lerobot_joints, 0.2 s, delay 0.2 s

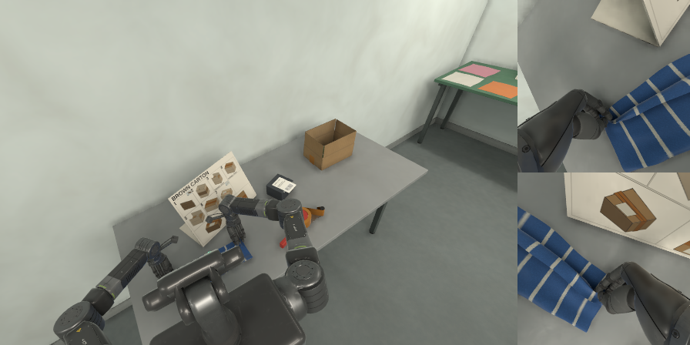R joints 70 29 -87 65 81 -81 36, 476 -189 830, -69 0 -72, 72 0 -69, 0, tips 17 47 121, 23 56 126, 4 53 125, -13 49 122, -27 50 110. L joints 69 28 -87 73 69 -74 50, 493 139 826, -53 -2 -85, -85 -3 53, 0, tips 15 -52 120, 25 -56 126, 4 -54 125, -13 -49 122, -27 -51 109. Torso joints 349. Base. Camera -190 -26 1876, 67 -32 -67, -49 -87 -8
{"right_j1.pos": 69.6, "right_j2.pos": 29.2, "right_j3.pos": -87.3, "right_j4.pos": 65.2, "right_j5.pos": 80.6, "right_j6.pos": -80.8, "right_j7.pos": 36.5, "right_grip.pos": 0, "right_thumb_x.pos": 16.8, "right_thumb_y.pos": 47.3, "right_thumb_z.pos": 121.3, "right_index_x.pos": 23.0, "right_index_y.pos": 56.4, "right_index_z.pos": 126.3, "right_middle_x.pos": 4.0, "right_middle_y.pos": 53.1, "right_middle_z.pos": 124.8, "right_ring_x.pos": -12.6, "right_ring_y.pos": 48.8, "right_ring_z.pos": 121.8, "right_little_x.pos": -27.5, "right_little_y.pos": 50.4, "right_little_z.pos": 109.6, "left_j1.pos": 68.7, "left_j2.pos": 27.5, "left_j3.pos": -87.3, "left_j4.pos": 73.3, "left_j5.pos": 69.2, "left_j6.pos": -74.3, "left_j7.pos": 50.2, "left_grip.pos": 0, "left_thumb_x.pos": 14.7, "left_thumb_y.pos": -52.3, "left_thumb_z.pos": 119.9, "left_index_x.pos": 25.1, "left_index_y.pos": -56.0, "left_index_z.pos": 125.8, "left_middle_x.pos": 4.4, "left_middle_y.pos": -53.6, "left_middle_z.pos": 124.5, "left_ring_x.pos": -12.6, "left_ring_y.pos": -49.4, "left_ring_z.pos": 121.6, "left_little_x.pos": -27.2, "left_little_y.pos": -51.2, "left_little_z.pos": 109.4, "t1.pos": 348.6, "forward.pos": 0.0, "left.pos": 0.0, "turn_left.pos": 0.0}

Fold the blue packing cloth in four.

{"right_j1.pos": 70.7, "right_j2.pos": 30.8, "right_j3.pos": -89.1, "right_j4.pos": 68.5, "right_j5.pos": 79.9, "right_j6.pos": -78.2, "right_j7.pos": 38.6, "right_grip.pos": 7, "right_thumb_x.pos": 14.9, "right_thumb_y.pos": 33.7, "right_thumb_z.pos": 124.5, "right_index_x.pos": 20.8, "right_index_y.pos": 59.0, "right_index_z.pos": 125.2, "right_middle_x.pos": 4.0, "right_middle_y.pos": 58.4, "right_middle_z.pos": 125.2, "right_ring_x.pos": -12.6, "right_ring_y.pos": 58.0, "right_ring_z.pos": 121.8, "right_little_x.pos": -27.8, "right_little_y.pos": 59.3, "right_little_z.pos": 109.4, "left_j1.pos": 69.6, "left_j2.pos": 28.5, "left_j3.pos": -88.9, "left_j4.pos": 75.4, "left_j5.pos": 68.3, "left_j6.pos": -72.5, "left_j7.pos": 52.1, "left_grip.pos": 7, "left_thumb_x.pos": 15.4, "left_thumb_y.pos": -33.2, "left_thumb_z.pos": 124.4, "left_index_x.pos": 21.1, "left_index_y.pos": -58.9, "left_index_z.pos": 125.5, "left_middle_x.pos": 3.8, "left_middle_y.pos": -58.5, "left_middle_z.pos": 125.2, "left_ring_x.pos": -12.6, "left_ring_y.pos": -58.1, "left_ring_z.pos": 121.5, "left_little_x.pos": -27.7, "left_little_y.pos": -59.4, "left_little_z.pos": 109.3, "t1.pos": 348.9, "forward.pos": 0.0, "left.pos": -0.1, "turn_left.pos": 0.0}
